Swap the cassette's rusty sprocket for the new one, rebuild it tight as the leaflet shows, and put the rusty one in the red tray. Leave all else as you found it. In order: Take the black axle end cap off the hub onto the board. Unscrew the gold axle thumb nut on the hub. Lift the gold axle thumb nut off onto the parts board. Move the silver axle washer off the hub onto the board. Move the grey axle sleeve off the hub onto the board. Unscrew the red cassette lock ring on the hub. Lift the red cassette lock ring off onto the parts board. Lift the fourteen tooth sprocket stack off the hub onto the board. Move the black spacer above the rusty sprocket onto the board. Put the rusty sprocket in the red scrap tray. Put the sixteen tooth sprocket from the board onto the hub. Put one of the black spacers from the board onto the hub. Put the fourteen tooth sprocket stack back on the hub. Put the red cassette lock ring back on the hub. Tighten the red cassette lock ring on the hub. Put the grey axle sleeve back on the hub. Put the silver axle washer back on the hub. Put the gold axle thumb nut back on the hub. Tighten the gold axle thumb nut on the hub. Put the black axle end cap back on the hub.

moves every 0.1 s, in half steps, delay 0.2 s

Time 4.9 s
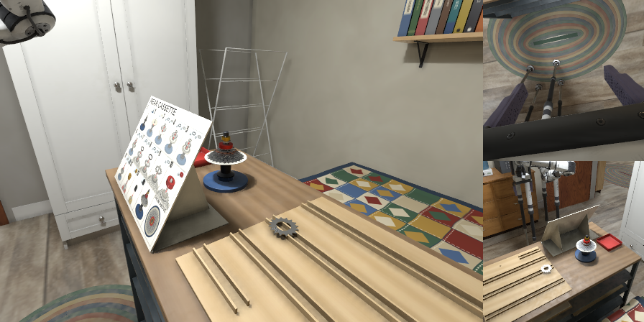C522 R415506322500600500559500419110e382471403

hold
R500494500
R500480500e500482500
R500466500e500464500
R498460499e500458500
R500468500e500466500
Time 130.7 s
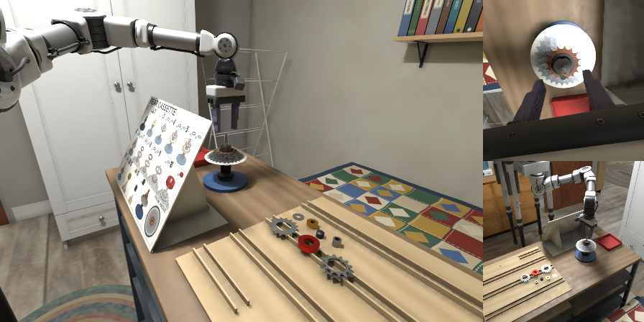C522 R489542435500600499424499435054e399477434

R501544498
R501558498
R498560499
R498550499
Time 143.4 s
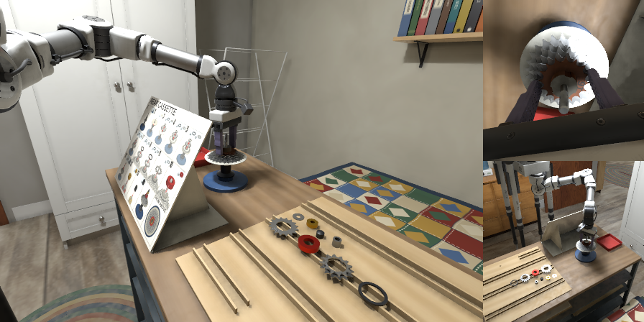C522 R490559436501600499452500412067e401481435

R498478495
R498482495
hold
hold
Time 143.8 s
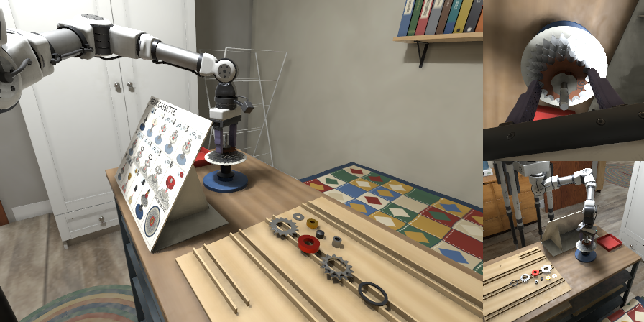C522 R490557436501600500452500412067e401480435

R500496496
R500494496
R498494495
R498494495
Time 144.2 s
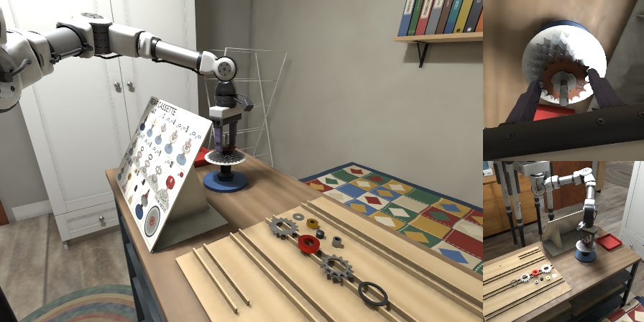C522 R490556436501600499452500412067e401480435

R498494495
R498492495
R499494497
R500496500
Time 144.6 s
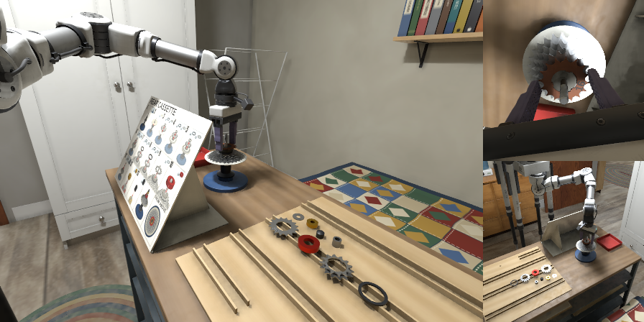C522 R490555435501600499452500412067e401479435

hold
R500496500
R500496500
R500496500
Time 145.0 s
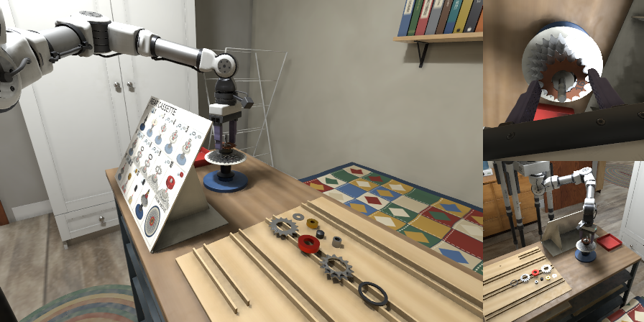C522 R489554435500600499452499412067e401479435

R500496500
R500494500
R500486500
R499476502
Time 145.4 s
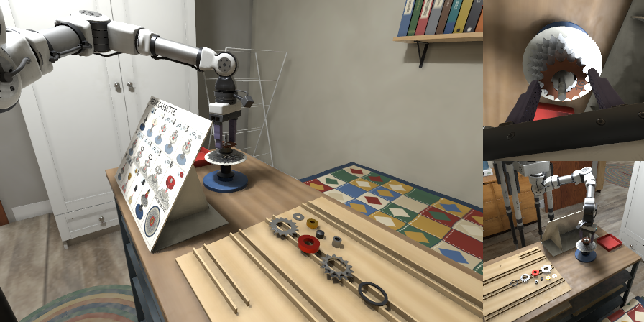C522 R490553435500600499452499412067e401478434

R499464502
R502454501
R502456501
R500464500e497490497
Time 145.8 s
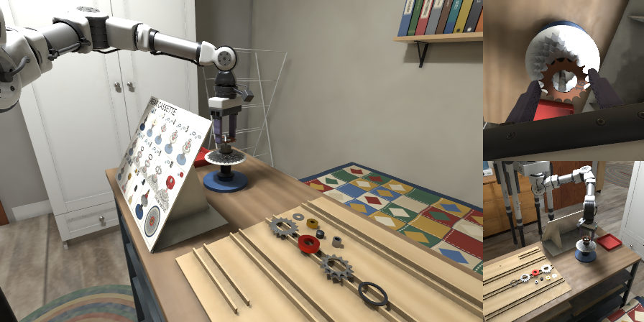C522 R489549435501600499452499412067e400476434

R499478502
hold
hold
hold
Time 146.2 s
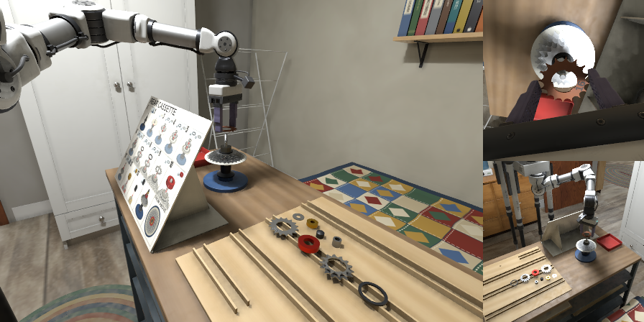C522 R489541435501600499452499413067e400473433

R490490513
R478482529500498500500
R463494551500494500500
R454518567500490500500
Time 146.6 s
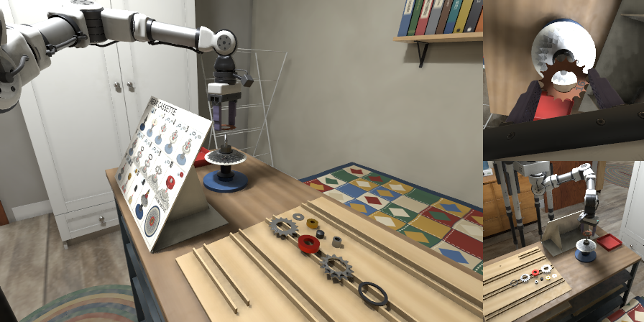C522 R488539437501600499452499412067e399473433

R448534575500486500500
R446538574500486500500
R446540574500486500500
R448542575500484500500
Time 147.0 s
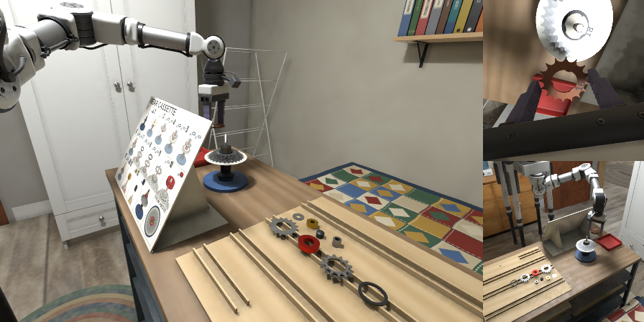C522 R478543451501600499459499409067e391474433

R448544575501484503500
R449546573501484503500
R451552568500484500500
R454558562500484500500e484542506
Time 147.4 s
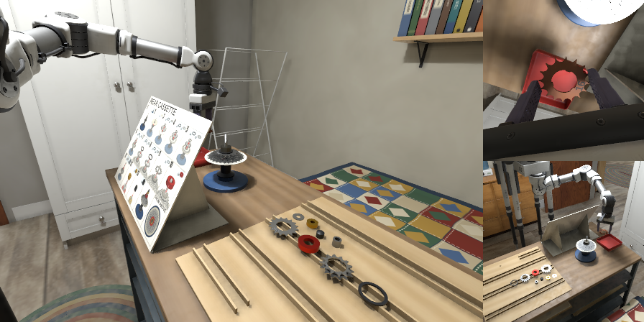C522 R466553468500600498470499405067e385480434

R463562551502486501500
R474564537502488501500
R486556520
R495544506500496500500
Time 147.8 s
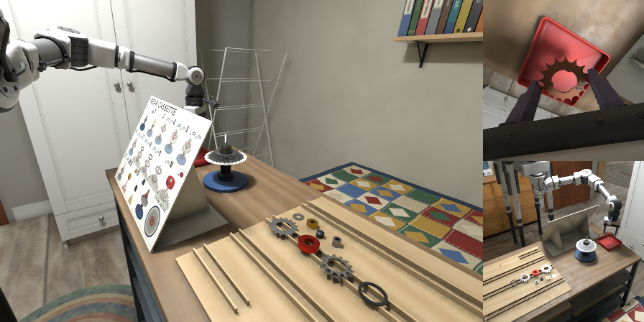C522 R457566480500600498481498402067e382488435

R499524502
R500508500
hold
hold
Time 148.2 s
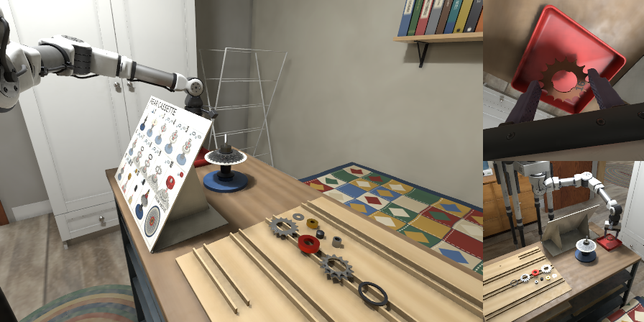C522 R456573482500600499484499401067e382493436

Re503488499
Re512462497
R501500498e522444495
Re530436492
R498500499e533440491
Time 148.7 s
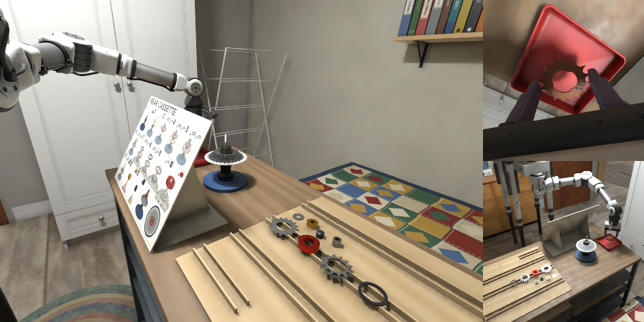C522 R456573482500600499484499401067e384490436

Re537446491
Re536450488
Re527466490
hold
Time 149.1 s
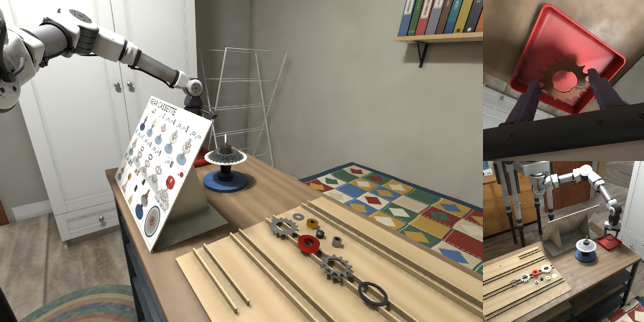C522 R456574482500600499484499401067e391477434

hold
hold
R500518500e495518506
R500538500e490540513
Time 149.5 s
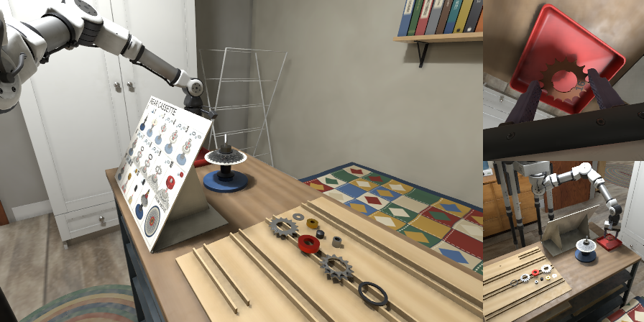C522 R456573482500600499484499401067e394473433

R500548500e487552514
R500546500e489548510
R500536500e493532506
R503524499
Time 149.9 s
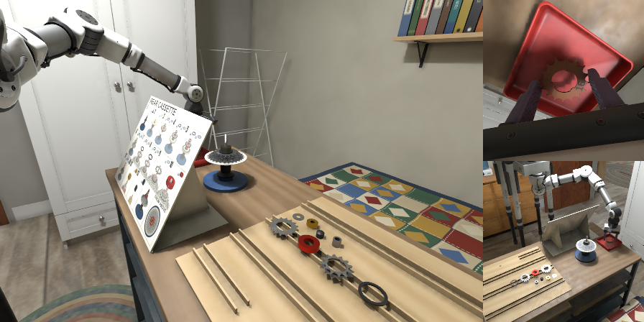C522 R456580482500600499484499401067e392480435

hold
R500504500
hold
hold
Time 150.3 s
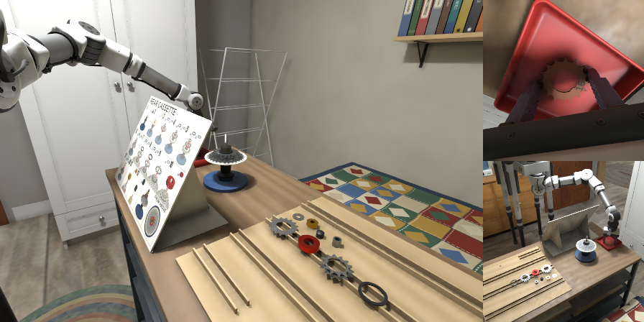C522 R457586482500600499484499401067e392485436

R500500500
R500498500
hold
hold
hold
R500500500500500500514
R500500500500500500511
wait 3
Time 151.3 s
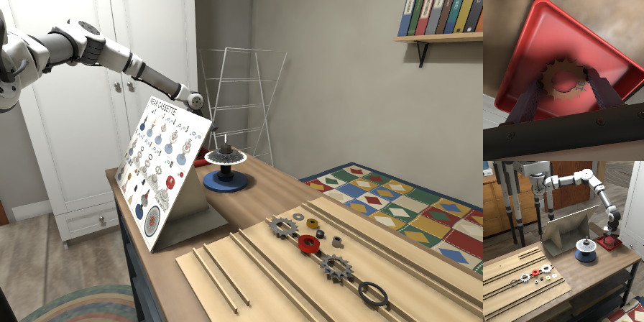C522 R456585482500600499484499401067e392485436

hold
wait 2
R500474500
R501444498
R505418494500504500500
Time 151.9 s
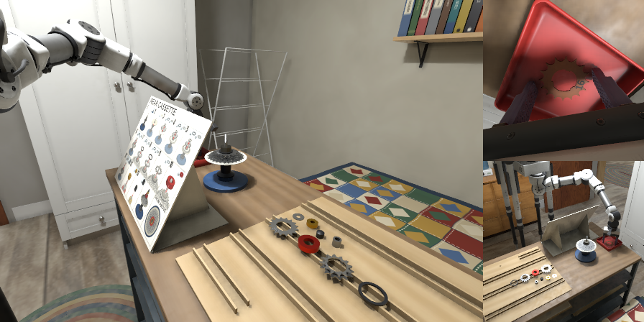C522 R456585482500600499484499401078e392485436

R509404485500510500503e475464488
R521402468500512500500e477464487
R530410454500512500500e484464486
R538418441500512500500e492472490
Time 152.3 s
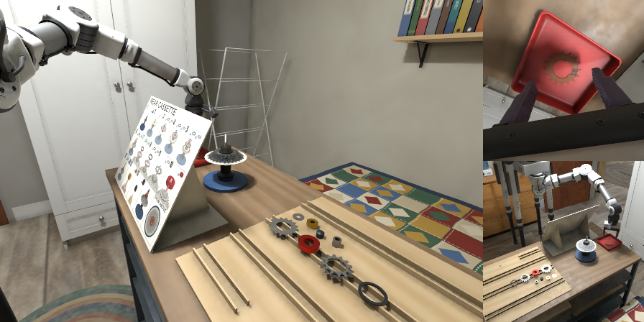C522 R458569480500600499480499402078e389476434

R544424434498512499500e492486494
R546430429498512499500e496500500
R549436428500512500500e506500501
R551444422500512500500e518492499
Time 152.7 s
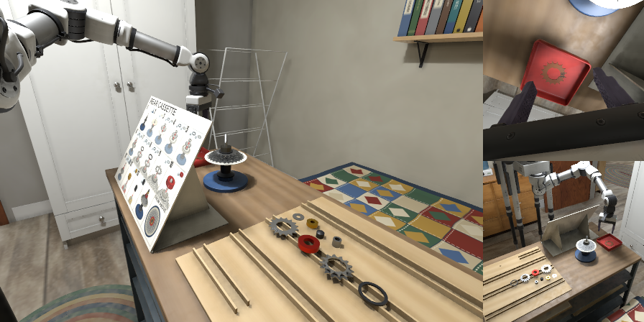C522 R465551468501600499471499404081e386470431

R554454417500512500500e525502503
R556466413500512500500e533504504
R559480411498512499500
R560490409498512499500
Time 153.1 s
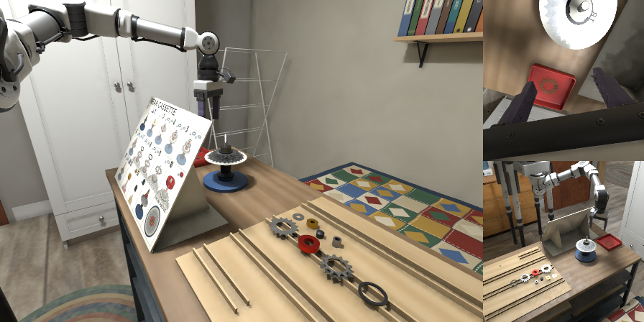C522 R476539451501600500463500407081e389470431

R561498407500512500500
R561504407500514500500
R560510409498514499500
R557518410498512499500
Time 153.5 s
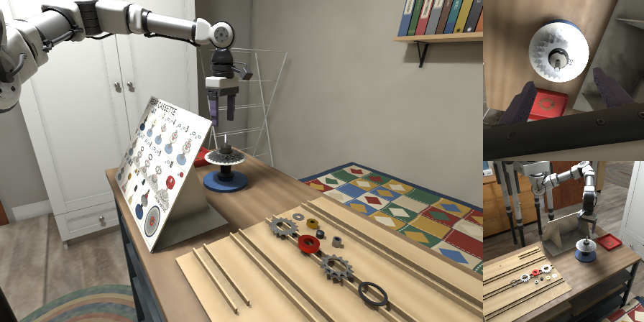C522 R489536431501600499454500411081e399468431

R557524410500512500500
R558532412500512500500e577520491
R556540413500512500500
R555544415498512499500
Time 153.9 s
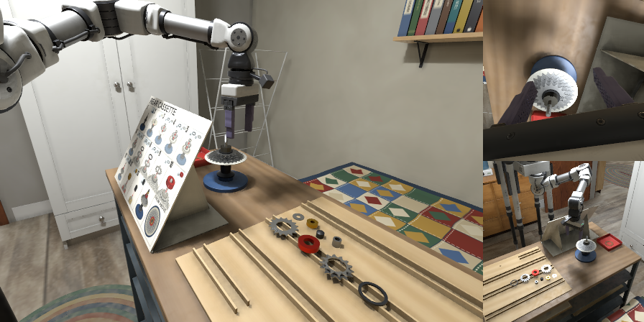C522 R502539411500600499446499416081e414468429

R555544415498512499500
R555546415501512498500
R554548417501512498500
R550556422500514500500e576526465
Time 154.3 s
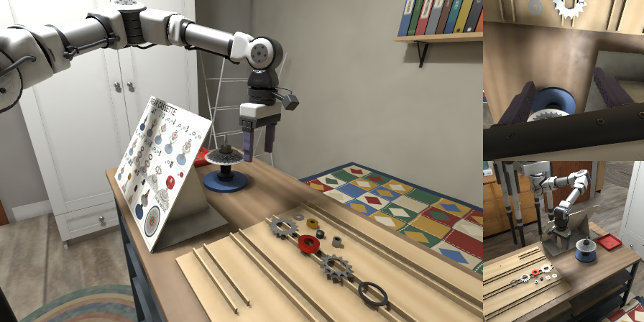C522 R514549393500600498439499421081e432474426

R544564428500512500500e570528464
R534568445501510498500
R522568466499510497500
R509556485498506499500
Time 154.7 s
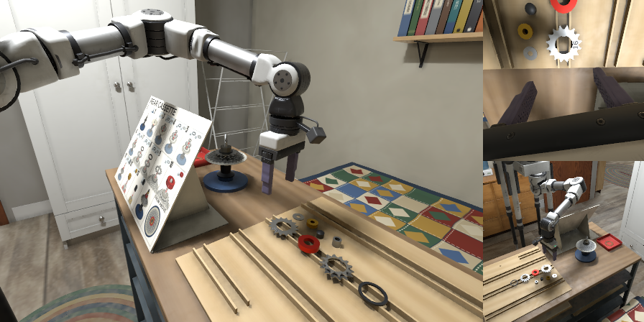C522 R525561376500600499431499427081e449480418

R503540495
R500520500
hold
hold
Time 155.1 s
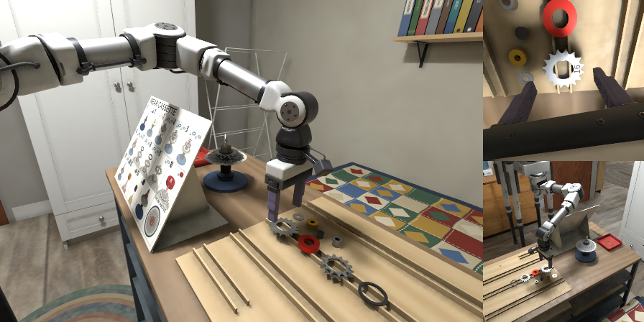C522 R528573371500600499428499430081e454487415

R500500500
R500504500
R500520500
R498538499500498500500
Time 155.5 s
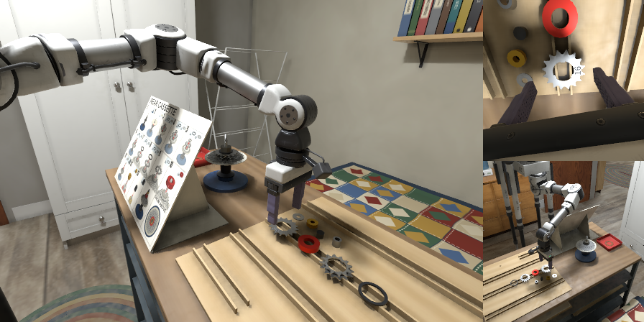C522 R528574371500600499428499430081e454487416

R499542497
R501532498
R500518500
hold
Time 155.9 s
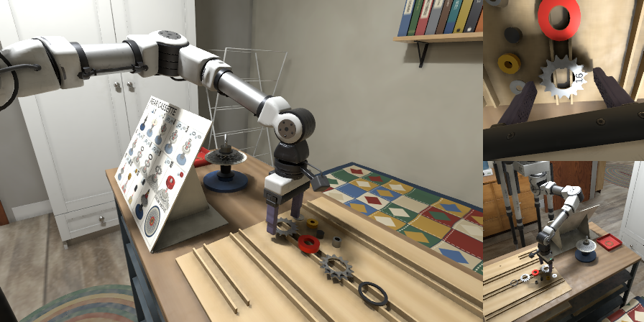C522 R528581371500600499429499430081e455490415

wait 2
R500498500
hold
R500498500
hold
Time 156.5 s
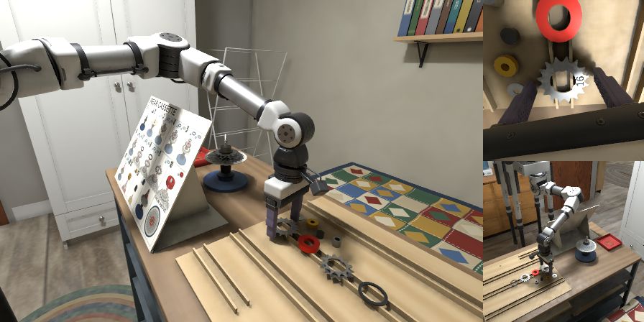C522 R528582371500600499429499430081e456492415

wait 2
R500500500500500500460
R500500500500500500460
R500500500500500500460
R500500500500500500460
R500500500500500500490
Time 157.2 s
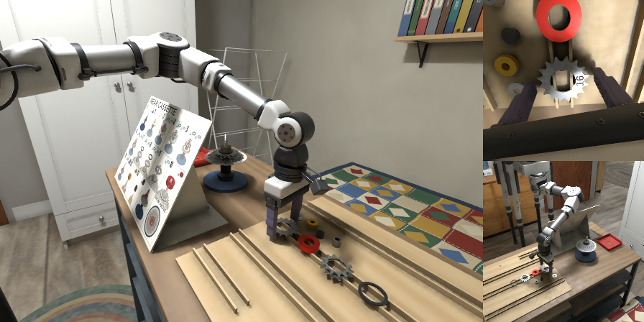C522 R528582371500600499429499430077e456491415

R500500500500500500490
R500500500500500500490
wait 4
R500474500
R499446502
R496420509
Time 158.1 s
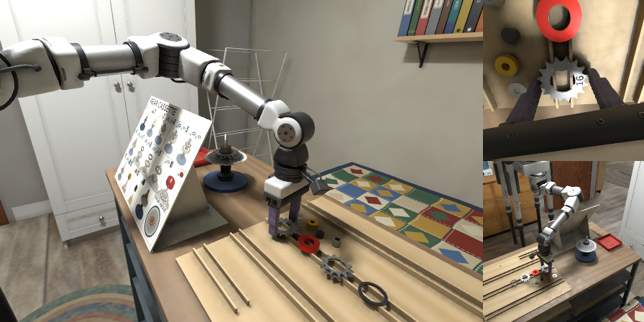C522 R528582371500600499429499430067e456491415

R489406519500502500500
R477408540
R466420559500502500500
R457438575
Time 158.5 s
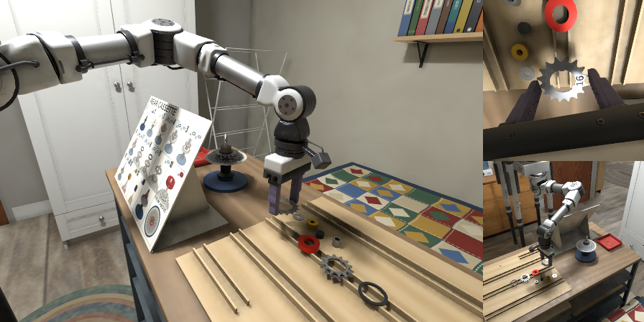C522 R527566373501600499429500430067e451483417

R451452583499502502500
R447460586499504502500
R448464588
R447466590502502501500e422490526
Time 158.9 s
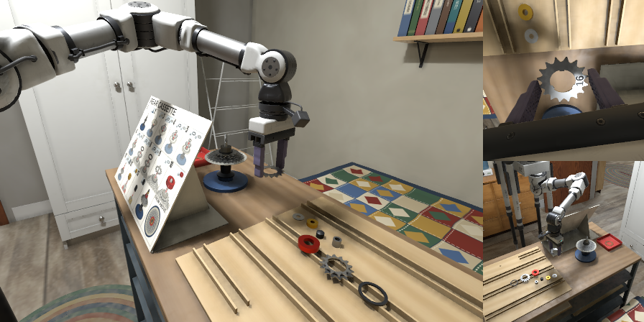C522 R518552388501600499428500431067e436474424

R445466589502502501500
R445466589
R447466590500502500500
R448470588500504500500e432522519
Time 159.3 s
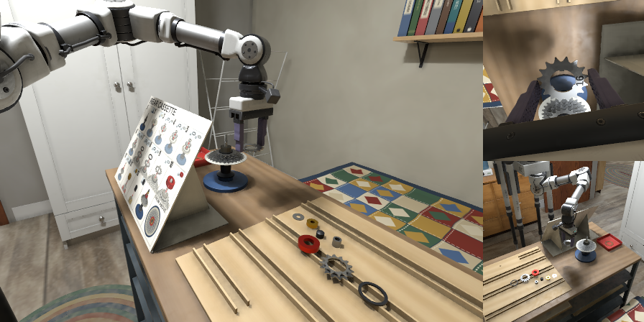C522 R506544407501600499426500433067e419471429

R448476588e439530518
R452492579e448520511
R462508564
R480524535
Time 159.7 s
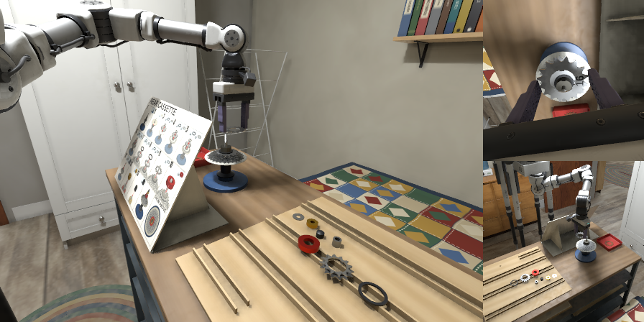C522 R494538426501600499425500434067e404473433

R494530513
R500522500500502500500
hold
hold
